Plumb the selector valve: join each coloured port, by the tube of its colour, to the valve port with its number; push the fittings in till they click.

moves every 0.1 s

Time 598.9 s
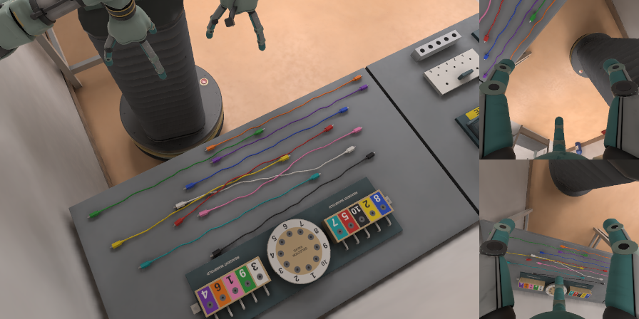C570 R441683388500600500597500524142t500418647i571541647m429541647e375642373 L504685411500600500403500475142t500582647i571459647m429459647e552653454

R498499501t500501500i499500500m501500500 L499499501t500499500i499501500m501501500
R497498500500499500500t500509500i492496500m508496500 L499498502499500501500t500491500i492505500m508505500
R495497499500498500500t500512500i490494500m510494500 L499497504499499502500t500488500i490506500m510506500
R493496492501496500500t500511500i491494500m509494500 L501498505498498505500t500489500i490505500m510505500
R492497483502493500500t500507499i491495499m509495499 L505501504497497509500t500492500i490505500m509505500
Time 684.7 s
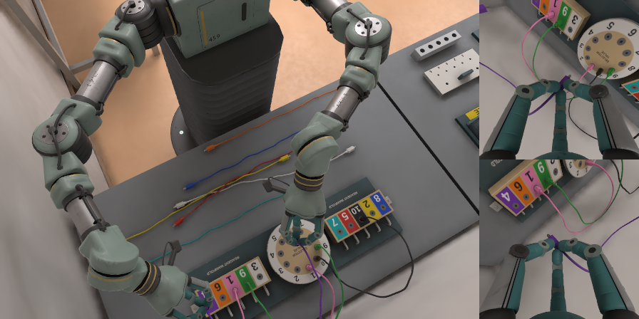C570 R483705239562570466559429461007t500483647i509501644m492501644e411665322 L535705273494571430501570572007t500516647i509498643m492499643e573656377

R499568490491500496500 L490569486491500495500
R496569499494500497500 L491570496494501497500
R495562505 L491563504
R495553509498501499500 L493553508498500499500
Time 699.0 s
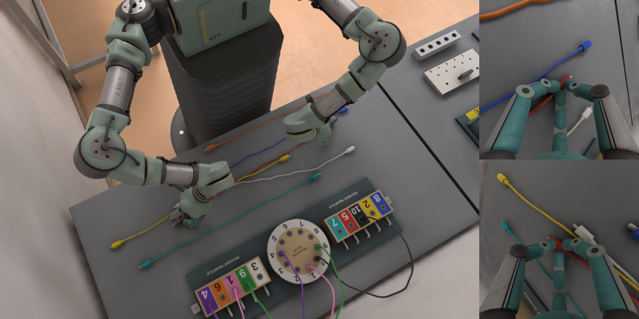C570 R460758298453584472573555542013t500485646i512507646m488507646e428671317 L574759371552579534566438543007t500517647i509499643m492499643e587667383

Ri482490488m518490488
hold
Ri486492490m514492490
Rt500503499i487497493m511495493
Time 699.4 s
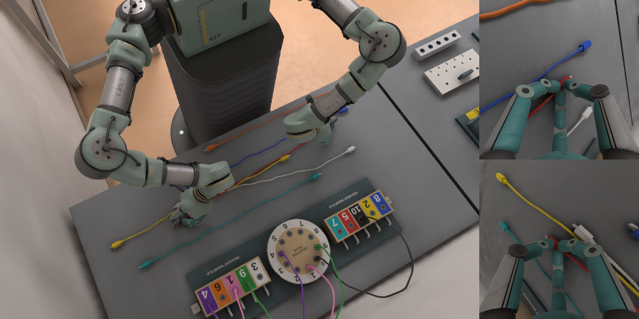C570 R460758298453584472573555541008t500482647i509501643m492502643e428671317 L574759371552578534566438543007t500517647i509499643m492499643e587667383

hold
Rt500505499i488499494
hold
hold
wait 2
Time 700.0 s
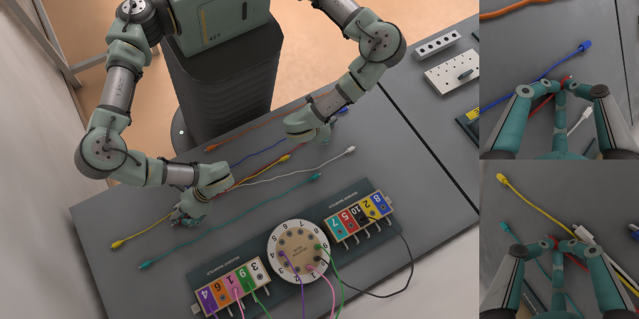C570 R460758298452583472572555541008t500482647i508502643m491502644e429671317 L574759371552579534566438543007t500517647i509499643m492499643e587667383

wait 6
R500494502501501499500 L499492500
R502485502 L498483499499499501500
R506467503502504496500 L497465496497496502500
R510450504502507494500 L496450493495493504500
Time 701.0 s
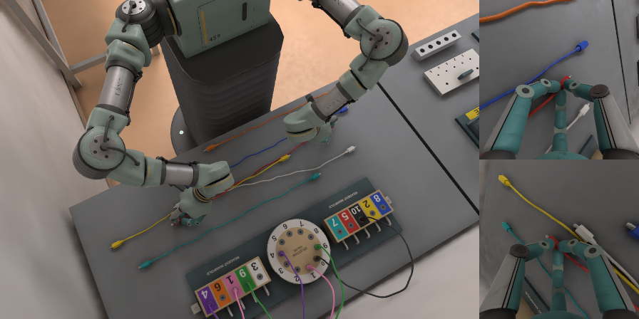C570 R460756298453584473573554541007t500483647i508502643m491502644e428669317 L574755370551579534566439544007t500517647i509499643m492499643e587664384

R515439505503512490500t500503499 L496440490492488505500
R518437506503516488500 L497438487489485507500
R520442505504519486500 L498443484487482509500
R520448504504520485500 L500449482487480510500e516470525
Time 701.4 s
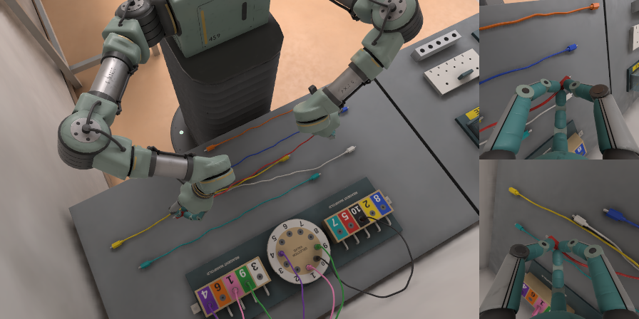C570 R465738300460590482584544531007t500483647i508502643m491502644e425656320 L572737366541585532562448558007t500517647i509499643m492499643e590649390

R520454504505520484500 L501455482487480510500e516477524
R520458504504520484500 L501459482487480509500
R520462504504520485500 L501462482486480509500
R520464504504520485500 L501464481486480509500
